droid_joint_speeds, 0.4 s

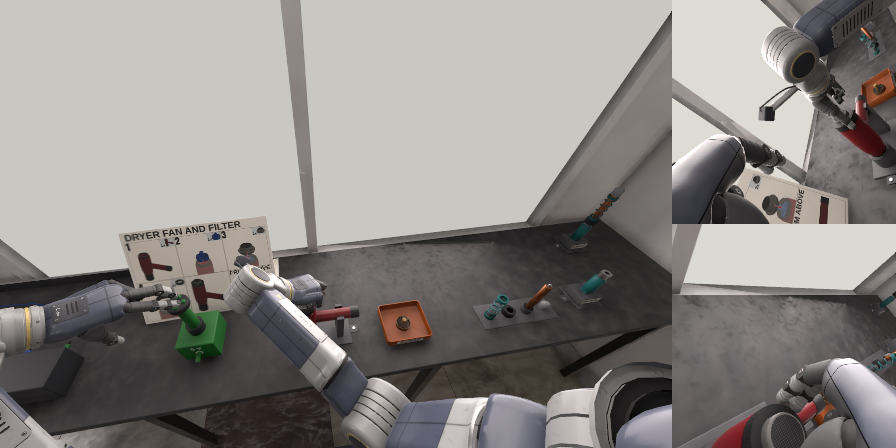R joints -49 35 6 68 -41 -106 89, 469 23 191, -1 0 -100, 56 -83 -1, 68, tips 15 5 124, 24 88 125, 6 88 125, -10 41 65, -22 40 58. L joints 59 26 -12 104 74 -115 -69, 396 314 337, 30 -22 -93, -42 85 -33, 96, tips 15 12 123, 24 -105 125, 6 -106 125, -10 -41 66, -21 -39 60. Torso joints 706. Base. Camera 115 -9 811, 71 -10 -69, -14 -99 0

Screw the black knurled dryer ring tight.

[0.36, -0.63, -0.19, 0.88, 0.65, 0.95, -1.89, 0.29, 0.000, 0.000, 0.000, 0.000, 0.000, 0.000, 0.000, 0.000, 0.000, 0.000, 0.000, 0.000, 0.002, 0.000, 0.004, 0.00, 0.00, 0.00, -0.01, 0.00, 0.00, -0.01, 0.00, 0.000, 0.000, 0.000, 0.000, 0.000, 0.000, 0.000, 0.000, 0.000, 0.000, 0.000, 0.000, 0.000, 0.000, 0.000, 0.000, 0.000, 0.000, 0.000]
